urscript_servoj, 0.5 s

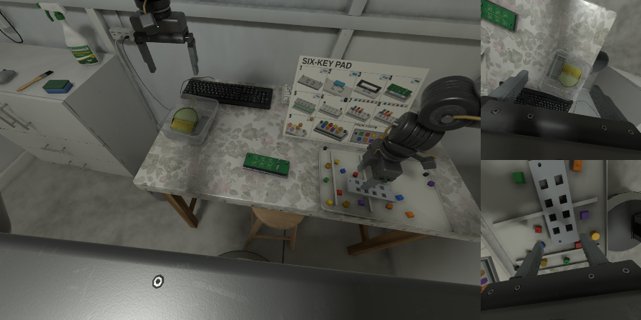R joints 105 51 -121 117 -69 0 70, 446 -359 82, 0 0 -100, -99 11 0, 65. L joints 129 18 -127 80 -75 40 145, 588 234 325, 0 0 -100, 0 100 0, 110. Torso joints 668. Base. Camera 121 7 601, 56 5 -83, 10 -100 0
servoj([1.8245, 0.8978, -2.1079, 2.0466, -1.1987, -0.0085, 1.2156]) # right
rq_move(105) # right
servoj([2.2500, 0.3172, -2.2102, 1.3962, -1.3083, 0.6966, 2.5316]) # left
rq_move(0) # left
set_torso([0.668])
set_base([0.000, 0.000, 0.0000])

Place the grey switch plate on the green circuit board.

servoj([1.8241, 1.0458, -2.1709, 1.9858, -1.1751, -0.0346, 0.9891]) # right
servoj([2.2474, 0.3184, -2.2097, 1.3982, -1.3064, 0.6932, 2.5337]) # left
set_torso([0.669])
set_base([0.000, 0.000, -0.0004])
